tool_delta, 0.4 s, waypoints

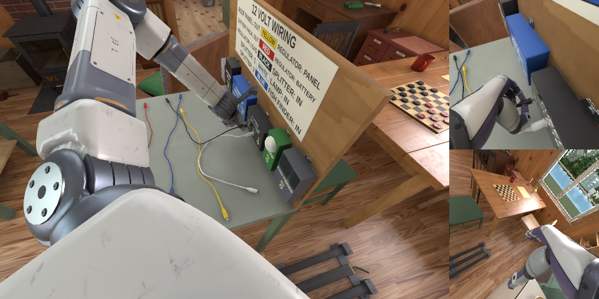R 615 57 -140, 0 100 0, 69 0 72, 96, tips 15 -12 123, 21 106 124, 4 106 125, -13 107 122, -28 104 102. L 72 541 532, 47 88 -7, 28 -22 -93, 1, tips 17 -35 106, 18 -57 108, 7 -45 63, -10 -43 55, -22 -42 50. Base. Head 44 52. Camera 616, 0 79 62, 100 0 0

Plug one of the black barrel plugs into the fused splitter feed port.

R500499500500500500500 L508501503500500500499t502487493i502513492m500500500r499500499l500500500
